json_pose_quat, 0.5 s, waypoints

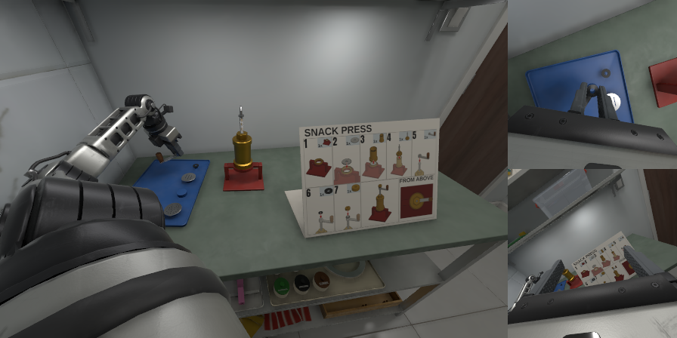R 407 -124 1218, 68 73 -7, 68 -67 -31, 110. L 260 718 877, 34 14 -93, 38 -92 0, 20. Base. Head 50 36. Camera 96 67 1232, 52 62 -59, 76 -64 0
{"right": {"position": [0.407, -0.124, 1.218], "rotation": [0.365, -0.708, -0.184, -0.576], "gripper": 0.110}, "left": {"position": [0.260, 0.718, 0.877], "rotation": [0.038, -0.964, -0.192, -0.182], "gripper": 0.020}, "base": [0.000, 0.000, 0.000], "head": [0.871, 0.627]}

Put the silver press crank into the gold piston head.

{"left": {"position": [0.325, 0.556, 0.983], "rotation": [0.078, -0.892, -0.415, -0.161], "gripper": 0.015}, "head": [0.868, 0.627]}
